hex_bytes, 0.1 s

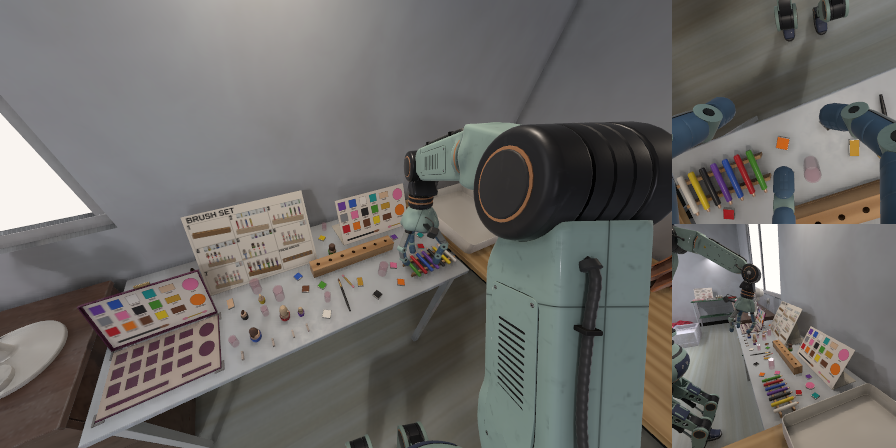R 229 489 412, 9 94 -32, -86 23 45, 67, tips 0 -48 147, 33 19 147, -33 19 147. Base. Camera 730, 0 67 75, 100 0 0

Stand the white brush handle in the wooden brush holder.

74677586A8138488D5AD580082C8007DB7EB8018257EB801800800800
